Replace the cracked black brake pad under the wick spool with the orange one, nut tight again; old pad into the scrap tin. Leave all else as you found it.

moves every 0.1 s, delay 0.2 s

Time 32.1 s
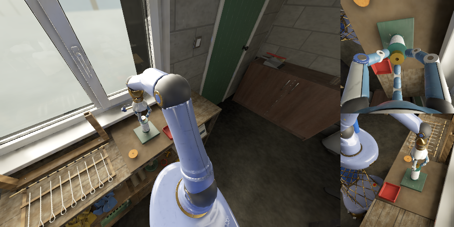C548 R455640371500600500509500600041t500471646i525514646m476514646e500546311

R500500500500561500500
R500499500500561500500
R500499500499561500500
R500500500499561500500
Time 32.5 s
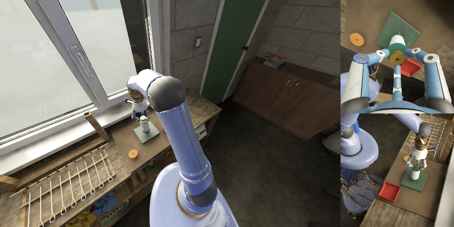C548 R456640371500600500583500555041t500471646i525514646m476514646e497546308

R500500500500561499500
R500500500500562499500
R500499500500561500500
R500500500500552500500
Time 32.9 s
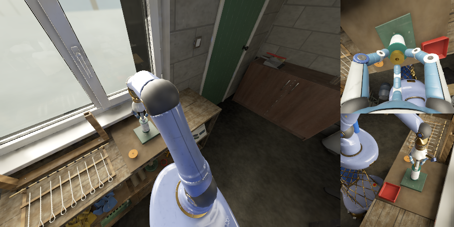C548 R456640371500600500595500470041t500471646i525514646m476514646e492546305

R501502499499540499500e473509486
R500501500499529499500e457516478
R497498500501516500500e467513482
hold
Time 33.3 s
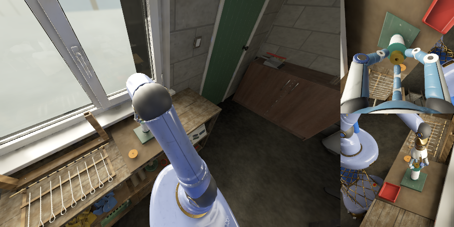C548 R456640371500600499548499413041t500471646i525514646m476514646e486548301

hold
hold
hold
hold
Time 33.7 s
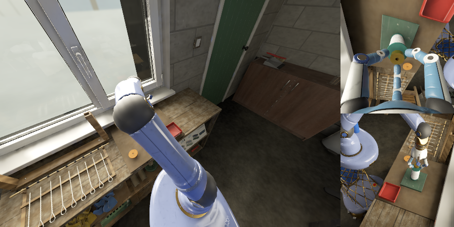C548 R455639371500600500535500407041t500471646i525514646m476514646e478551297

Rt500504500i496498500m503498500
Re496503498
R501500500500499500500t500504500i496498500
R500500500500497500500t500504500i496498500m503498500e495503498
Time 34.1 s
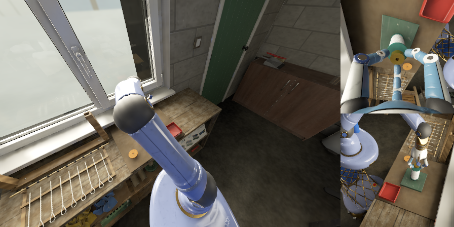C548 R455639371500600500536500407038t500473646i523513646m477514646e478551297

R500500500500485500500t500504500i496498500m503498500e499500500
R500500500500470500500t500504500i496498500m503498500
R501500500500454500500t500499500i501500500m504498501
R500500500500444500500t500503499i496497498m503499499
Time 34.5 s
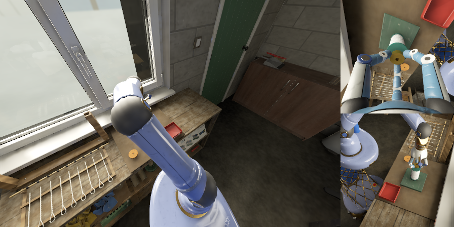C548 R456640371500600500549500413031t500477647i520512647m480511646e476552296

R500500500500440500500t500508496i490493495m510496495
R500499500501439501500t500514495i484489492m515493492
R500499500501438501500t500513494i483488491m516492491
R500498500500438501500m516492492
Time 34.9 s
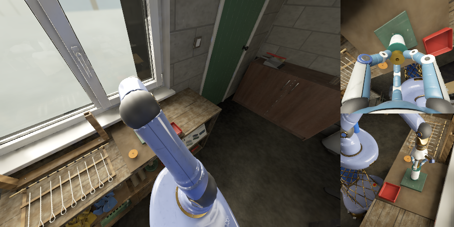C548 R456640371501600500597499475029t500478646i519512646m481511646e481550299

R500499500500438500500
R500499500500439500500t500512495
R500498500500439500500i485489492
R500499500500439501500
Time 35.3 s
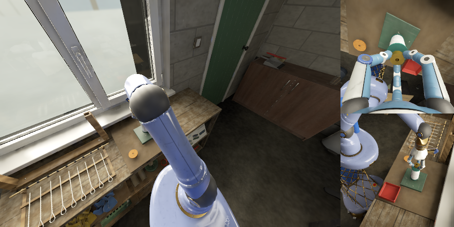C548 R456640371500600500579500561028t500478646i518512646m481510646e487548302

R500499500500439501500
R500499500500438500500
R500499500500438500500
R500499500500439500500
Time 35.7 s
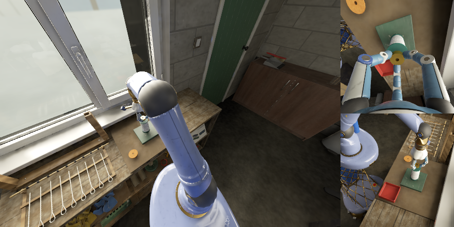C548 R456640371500600500503500600028t500478646i518512646m481510646e492547305

R500499500500439500500
R500499500500439500500
R500499500500439501500
R500499500500438501500i486488492m516494492
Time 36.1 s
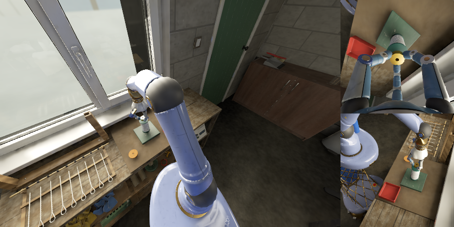C548 R456640371500600500424500565028t500478646i518512646m481510646e496546307

R500499500500438500500
R500499500500439500500
R500499500500439500500
R501499500501438500500
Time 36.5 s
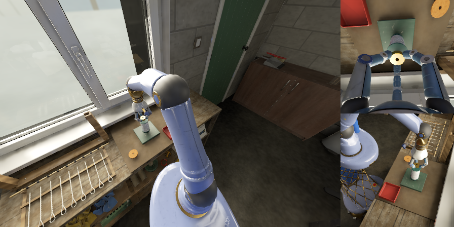C548 R455640371500600500402500481028t500478646i519511646m481510646e500546310

R501499500501438500500
R501499500500439501500
R500499500500439500500
R501498500500439500500
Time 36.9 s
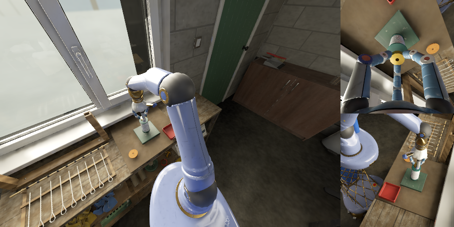C548 R456640371500600500454500411028t500478646i519511646m481511646e504546313

R501497500500439500500e508501504
R501497500500441501500
R500499499500451500500e516505512
R501500499500464500500i484489491m514492493e531514527
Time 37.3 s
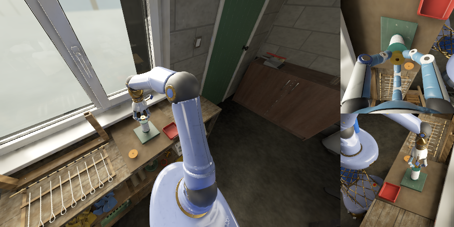C548 R456639371500600500540500408028t500478646i519511646m482511645e508547316

R501498501500475500500e536520532
R501496501500487501500
hold
hold
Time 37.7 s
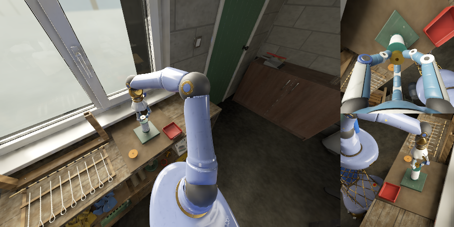C548 R456639371500600500578500438028t500478646i519511646m482510645e518552325

Rt500512495i485491492m513494494
R500496500t500510496i488492494m510495496e502501502
R500488500t500509496i489493494e504500501
R502483501500501500500i489492495e505499500
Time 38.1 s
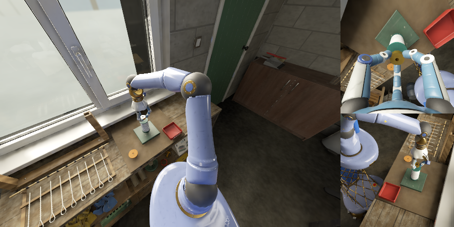C548 R456638371500600500579500439028t500478646i519511646m482510645e520553326

R504484503500503500500e507501501
R508490508500506500500e509503504
R512499512500509500500t500510496i487491493m511494495e508504505
R517508515500512500500t500511495i485490492m513493494
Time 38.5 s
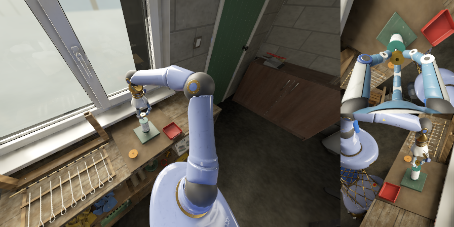C548 R457632372500600500577500436028t500478646i519511647m481511646e522553327

R522513519500515500500t500513495i483490491m514492493
R525515522500517500500
R526516523500518500500
R525517522500518500500t500512495
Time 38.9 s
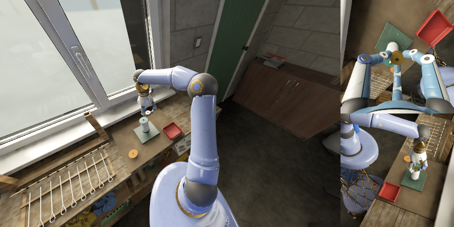C548 R465636379500600500563500423028t500478646i519511646m482511646e526555329

R524519521500518500500
R521522518500519500500
R516526515500519500500
R512528511501518499500
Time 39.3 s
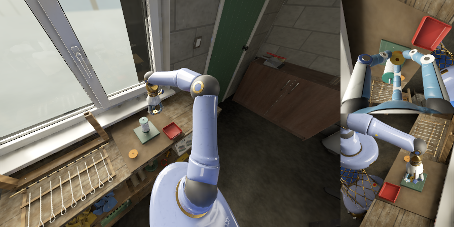C548 R475644388500600499541500409028t500478646i519512646m481511646e529558332

R507530506501517499500
R504528503501515500500
R502524502500512500500
R501524501500510500500
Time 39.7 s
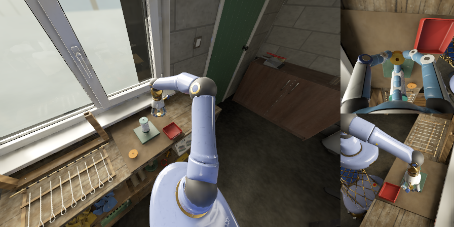C548 R479656392500600500516500401028t500478646i519512646m481511646e529562335

R501531501500508500500
R501535501500506500500
R501531501501503500500
R500522500501501500500
